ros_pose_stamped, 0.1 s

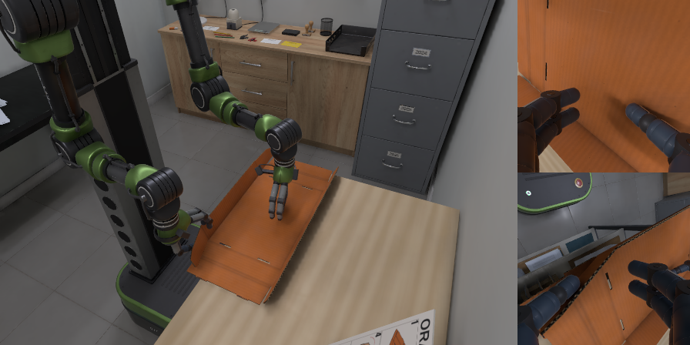R 344 -201 863, 12 57 -81, 17 80 58, 51, tips 0 -34 145, 12 34 147, -12 34 147. L 492 -10 835, 12 -56 -82, -14 81 -57, 48, tips 0 32 144, 12 -33 147, -12 -33 147. Base. Camera 790 -667 1595, -37 67 -64, 89 45 -4
right_pose: {position: {x: 0.3436, y: -0.2013, z: 0.8629}, orientation: {x: 0.101, y: 0.947, z: 0.303, w: 0.029}}
right_gripper: {position: 0.0508}
right_thumb: {thumb_x: 0.0000, thumb_y: -0.0343, thumb_z: 0.1454}
right_index: {index_x: 0.0115, index_y: 0.0336, index_z: 0.1465}
right_middle: {middle_x: -0.0115, middle_y: 0.0336, middle_z: 0.1465}
left_pose: {position: {x: 0.4921, y: -0.0099, z: 0.8352}, orientation: {x: -0.087, y: 0.950, z: -0.297, w: 0.035}}
left_gripper: {position: 0.0477}
left_thumb: {thumb_x: 0.0000, thumb_y: 0.0318, thumb_z: 0.1445}
left_index: {index_x: 0.0115, index_y: -0.0330, index_z: 0.1468}
left_middle: {middle_x: -0.0115, middle_y: -0.0330, middle_z: 0.1468}
base: {forward: 0.0000, left: 0.0000, turn_left: 0.000}

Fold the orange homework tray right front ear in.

right_pose: {position: {x: 0.3895, y: -0.1691, z: 0.8803}, orientation: {x: 0.088, y: 0.945, z: 0.313, w: 0.027}}
right_thumb: {thumb_x: 0.0000, thumb_y: -0.0340, thumb_z: 0.1455}
right_index: {index_x: 0.0115, index_y: 0.0332, index_z: 0.1464}
right_middle: {middle_x: -0.0115, middle_y: 0.0332, middle_z: 0.1464}
left_pose: {position: {x: 0.4873, y: -0.0074, z: 0.8209}, orientation: {x: -0.090, y: 0.950, z: -0.299, w: 0.030}}
left_gripper: {position: 0.0829}
left_thumb: {thumb_x: 0.0000, thumb_y: 0.0668, thumb_z: 0.1434}
left_index: {index_x: 0.0115, index_y: -0.0332, index_z: 0.1470}
left_middle: {middle_x: -0.0115, middle_y: -0.0332, middle_z: 0.1470}
